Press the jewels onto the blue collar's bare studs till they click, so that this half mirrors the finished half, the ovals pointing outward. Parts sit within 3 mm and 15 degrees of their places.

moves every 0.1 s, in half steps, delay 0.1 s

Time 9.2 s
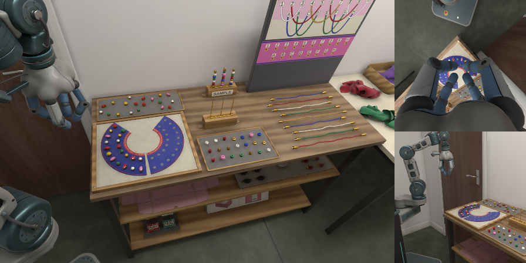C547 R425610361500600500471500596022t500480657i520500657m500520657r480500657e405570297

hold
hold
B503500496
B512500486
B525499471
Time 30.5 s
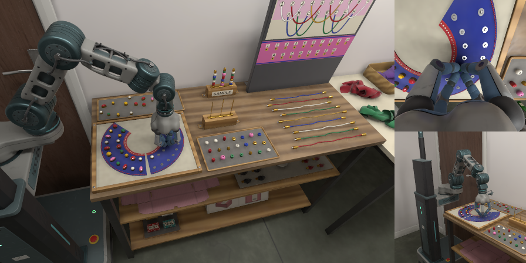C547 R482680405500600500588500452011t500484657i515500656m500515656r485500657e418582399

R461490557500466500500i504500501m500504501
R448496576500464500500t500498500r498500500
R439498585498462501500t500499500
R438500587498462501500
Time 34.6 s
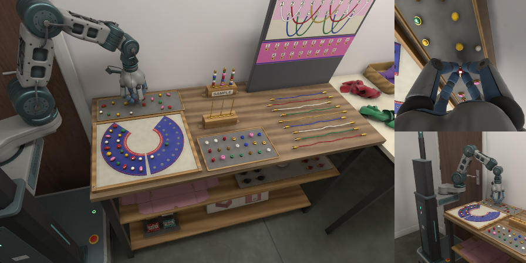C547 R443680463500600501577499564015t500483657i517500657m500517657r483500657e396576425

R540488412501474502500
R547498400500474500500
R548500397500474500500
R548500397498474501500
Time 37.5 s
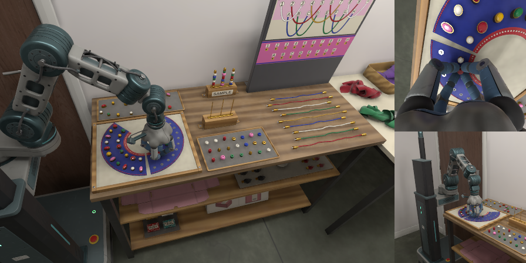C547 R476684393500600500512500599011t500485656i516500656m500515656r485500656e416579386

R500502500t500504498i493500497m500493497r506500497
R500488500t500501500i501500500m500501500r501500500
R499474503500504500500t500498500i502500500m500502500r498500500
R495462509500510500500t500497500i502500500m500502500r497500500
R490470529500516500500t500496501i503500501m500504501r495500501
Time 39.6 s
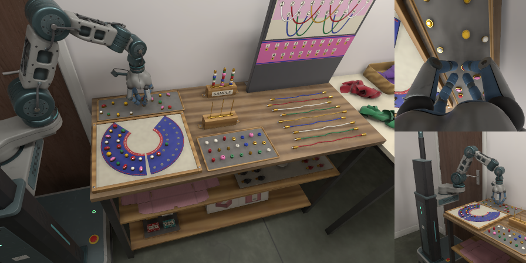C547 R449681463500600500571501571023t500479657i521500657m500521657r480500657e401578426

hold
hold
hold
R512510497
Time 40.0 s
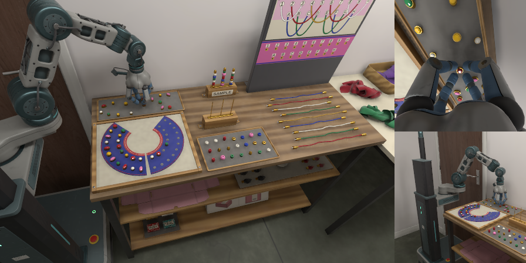C547 R448683465500600500575500566023t500479657i521500657m500521657r480500657e400579427

R522520496
R519524498
R506522499
R500512500
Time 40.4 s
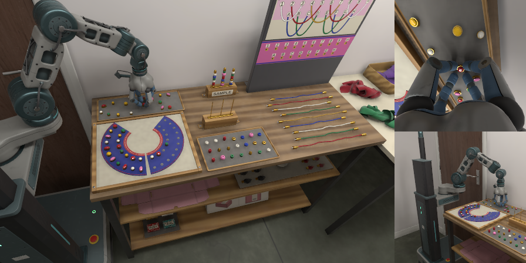C547 R451686465500600500575500566023t500479657i521500657m500521657r480500657e404581428

hold
hold
Rt500504500i496500500m500496500r504500500
hold
Rt500504500i496500500m500496500
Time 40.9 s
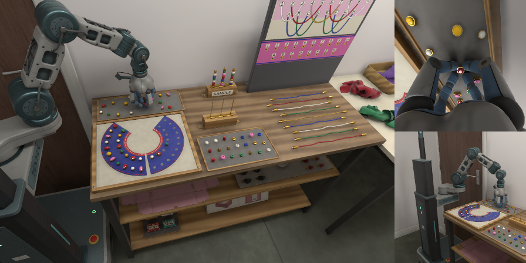C547 R451687465500600500575500566020t500481657i520500657m500520657r481500657e404581428

Rt500504500i495500500m500496500r504500500
Rt500504500m500496500r504500500
Rt500499500i499500500m500499500r499500500
Rt500500499i498500499m500498499r501500499
hold
R500500500m500499499
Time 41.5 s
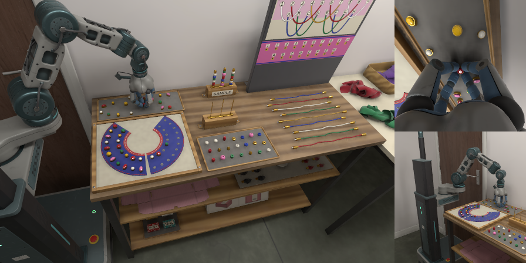C547 R451687465500600501575500566015t500483657i517500658m500517658r483500657e404581428

R499492498i499500499
R499480498
R500464496
R508458485i498500499m500498499
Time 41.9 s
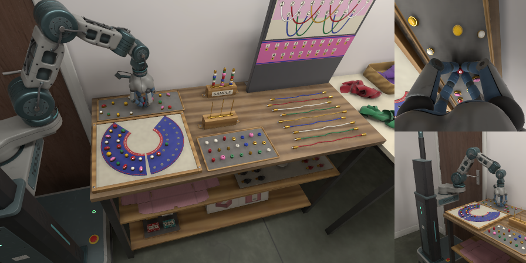C547 R451685465500600500575500566015t500483657i517500657m500517657r483500657e403580428

R521460465
R535472443
R546488425
R551498416
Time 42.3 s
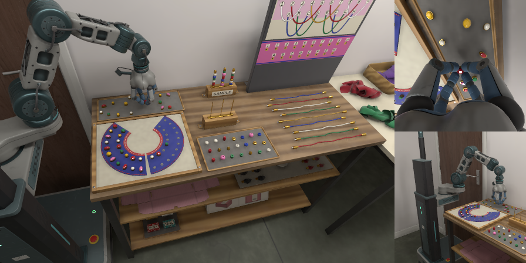C547 R455677458500600501575499566015t500483657i517500657m500517657r483500657e402578422

R553500412
R553500411e530504452
R553500411e532506451
R553500412e531508454
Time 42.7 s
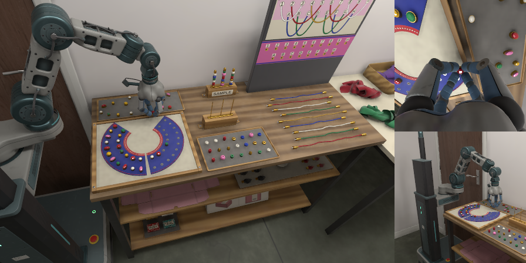C547 R466677439500600500575500566015t500483657i517500657m500517657r483500657e408578413

R552500413497500499500e531510459
R549502417
R542504427
R533508444
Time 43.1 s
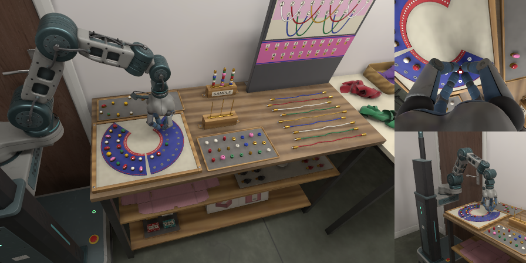C547 R478677421500600500575500566015t500483657i517500657m500517657r483500657e415580404

R524510462
R514514478
R505520491
R500518500
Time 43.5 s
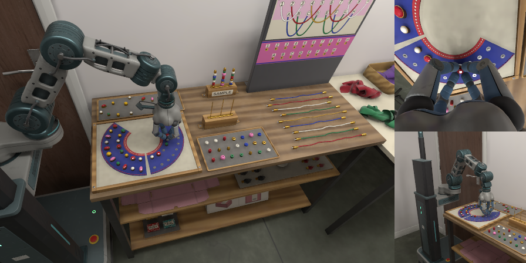C547 R483680412500600500575500566015t500483657i517500657m500517657r483500657e419583399

hold
R498502501
hold
hold
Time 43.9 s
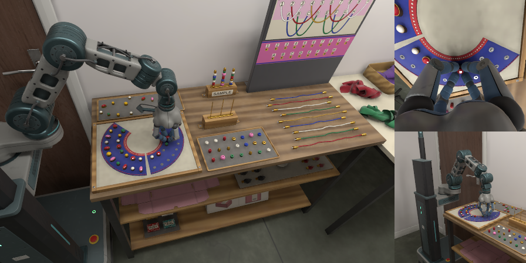C547 R483682412500600499575500566015t500483657i517500657m500517657r483500657e420583400

R501504502502500499500t500503498i494499497m500494497r506499497
R501510502t500507497i489499495m500489495r511499495
R500512500t500509496i485499493m500485493r515499493
R500512500i486499493r514499493
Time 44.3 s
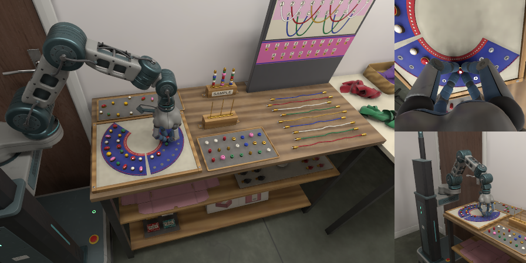C547 R483683412500600500575500566013t500484656i516500657m500516657r484500657e421583399

R500514500i486499493m500487493r513499493
R500520500501500502500i486499493r513499493
R500520500i486499493r513499493
hold
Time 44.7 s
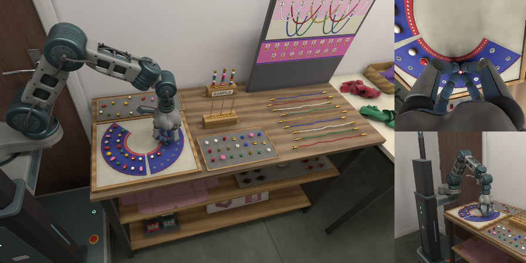C547 R483684412501600501575499566011t500485656i516500657m500515656r485500656e421584399

hold
R500504500t500504498i493500497m500493497r506500497
R501488502t500501500i501500500m500500501r500500501
R499474503t500499500m500501500r499500500
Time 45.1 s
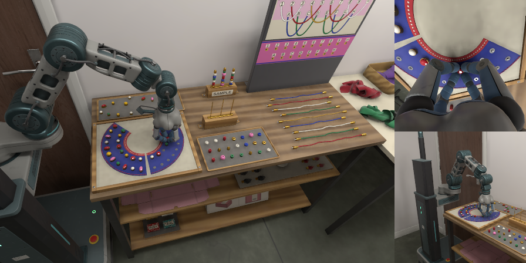C547 R483684412500600501575499566012t500484656i516500657m500515657r485500656e421584399

R492462506500496500500t500499500i501500500
R475472517500494500500t500498500i502500500m500503500r497500500
R456486532500492500500t500498501
R435494549500490500500t500498501i502500501m500503501r497500501
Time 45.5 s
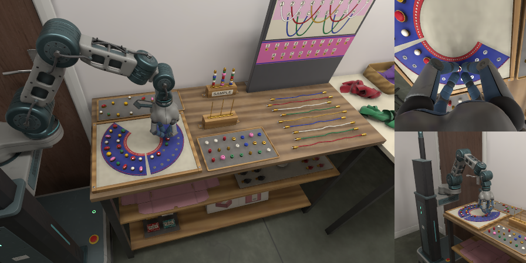C547 R480678414500600501573499568014t500483656i517500657m500516656r484500656e417581400

R420496560500490500500t500498501
R413498564500492500500
R413500564498492501500
R413500564499490503500
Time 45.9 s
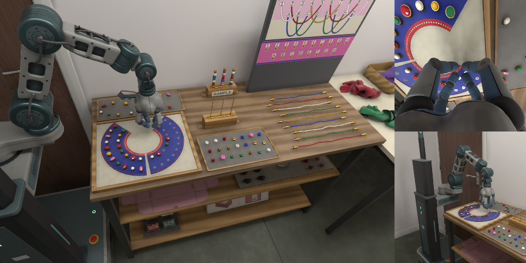C547 R463677427501600501568499573018t500482657i519500658m500518657r482500657e406575405

R416500565501490502500
R413500564501492502500
R413500564500492500500e452488516
R413500564500492500500
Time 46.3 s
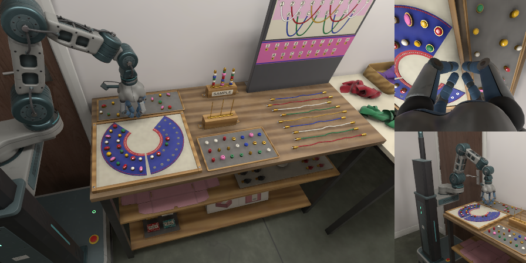C547 R444677440500600501563499577018t500481657i519500658m500518657r482500657e394572410

R415500563501490502500
R415504563501490502500
R417510562499490503500
R425514556498492501500
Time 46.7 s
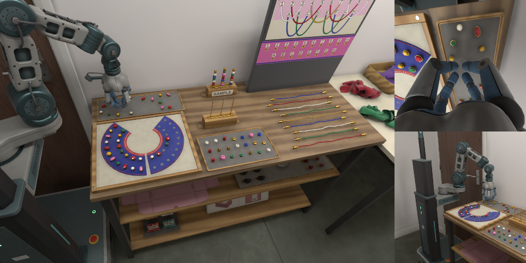C547 R426678454500600501558499582018t500481657i519500658m500518657r482500657e384570413

R437518548500492500500
R452520534503492501500
R470518521501492502500
R487512511500494500500
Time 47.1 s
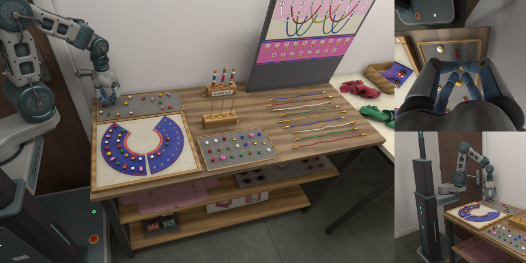C547 R414682463500600501553499585018t500481657i519500658m500518657r482500657e379570419

R495504504
hold
hold
R512510503
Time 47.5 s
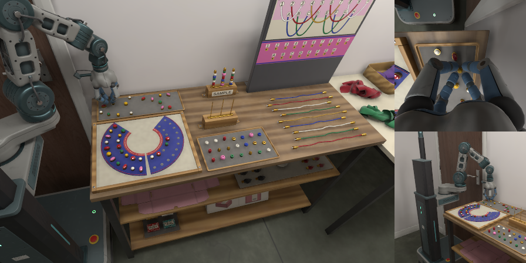C547 R413683464500600501551499586018t500481657i519500658m500518657r482500657e379570421

R524520504
R519524502499500503500
R507520501
R500512500
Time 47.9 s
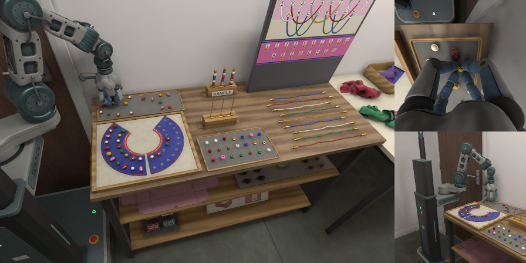C547 R416687464499600500551501586018t500481657i519500658m500518657r482500657e383571424

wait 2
Rt500505500i495500500m500496500r504500500
hold
Rt500505500i495500500m500495500r504500500
Rt500505500i495500500m500495500r504500500
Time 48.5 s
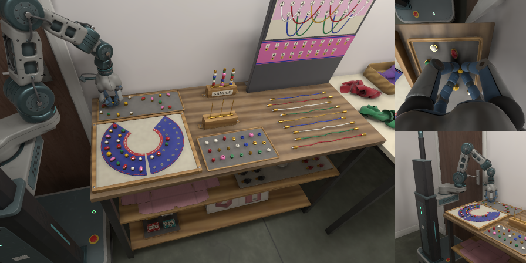C547 R416687464499600500551500586013t500485657i516500658m500516657r484500657e383572424

Rt500500499i499500500m500501500r505500500
Rt500501499i497500499m500498499r502500499
R500502500i497500498
R500494500r500500499
R502480499r501500499
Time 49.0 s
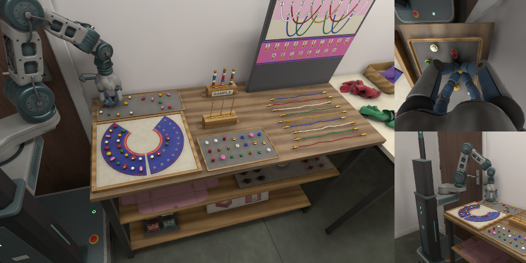C547 R416687464499600500551500586010t500486657i515500658m500515658r486500658e383572424

R503464496i498500499
R515458489r502500499
R534460479
R556472464
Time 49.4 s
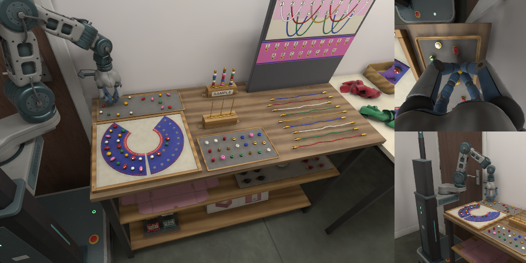C547 R417681463499600500551500586010t500486657i514500658m500515658r485500657e381570420

R575488453
R585498446
R589502444499500498500
R586500443
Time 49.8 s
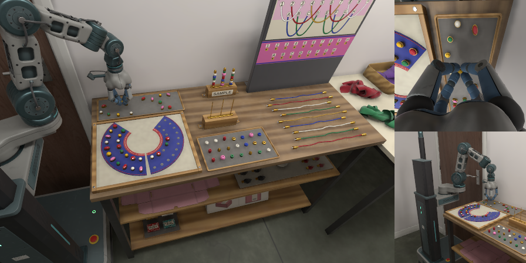C547 R432677454499600500551500586010t500486657i514500658m500515658r485500657e387571416

R586500443
R588500443
R589500444
R587500445
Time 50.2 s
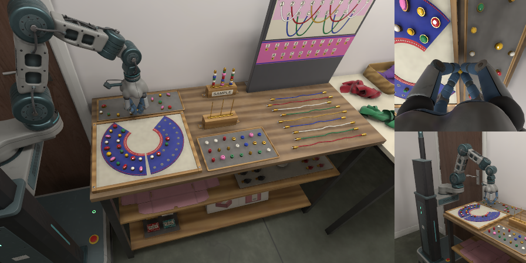C547 R450677442499600500551500586010t500486657i514500658m500515658r485500657e398573412

R586500443
R581502448
R571504455
R556508464
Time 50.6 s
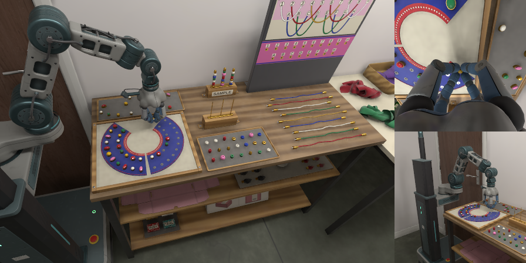C547 R469677430499600500551501586010t500486657i514500658m500515658r485500657e410578408

R537510476
R523514487
R508520494
R501518497
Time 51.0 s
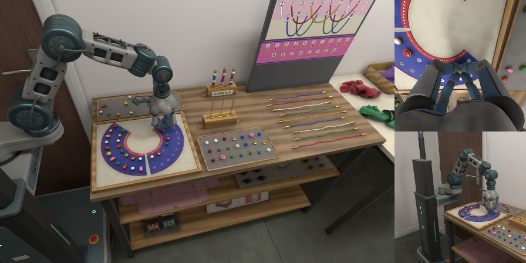C547 R478680425499600500551500586010t500486657i514500658m500515658r485500657e417582406

hold
R498502501
Rm500497499
hold
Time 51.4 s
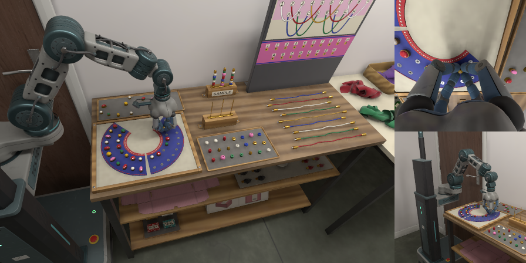C547 R478682424500600500551500586010t500486657i514500658m500515658r485500657e417582406

R501500502t500504499i493500497m500493497r506500497
R501502502t500507497i489500494m500489494r511500494
R499504503
R498508501
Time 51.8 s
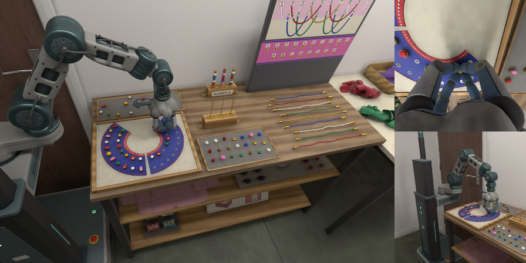C547 R478682425500600500551500586008t500487657i514500657m500514657r486500657e418582406

R500510500t500504498i493500497m500493497r506500497
R500512500m500496498
R500516500
R500522500r504500498
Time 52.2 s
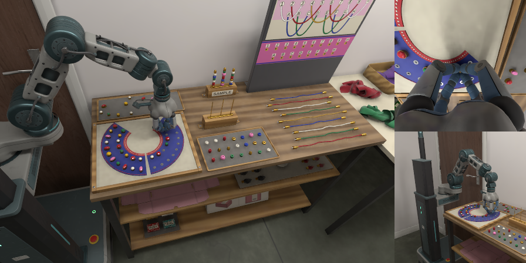C547 R478683425500600500551500586005t500488657i512500657m500512656r488500656e418583406

R500522500i495500497
R500522500i494500497m500495498
hold
hold
R500506500t500502499i497500499m500498499r502500499
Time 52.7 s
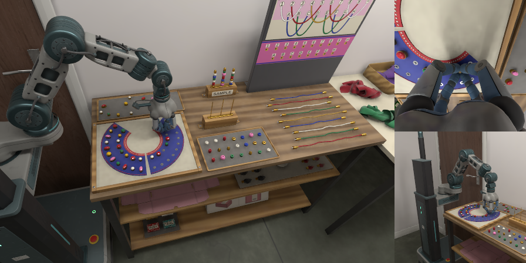C547 R478683425500600500551500586005t500488657i512500656m500512656r488500655e418583406

R500488500t500500501i501500500m500501500r501500500
R499474503500496500500t500498500i502500500m500502500r498500500
R498464510500492500500t500495500i504500500m500504500r496500500
R495472527500486500500t500493500i506500501m500506501r494500501
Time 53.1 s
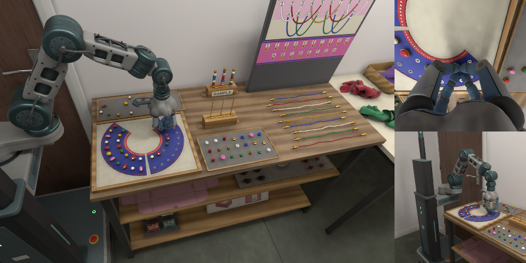C547 R478680425500600500549500587008t500487657i513500656m500513656r487500656e417582406

R490488545500482500500t500494500i506500501m500506501r494500501e495500513
R484498568500480500500i505500501m500505501r495500501
R479500581500480500500r497500501
R477500591500480500500t500499501r498500501
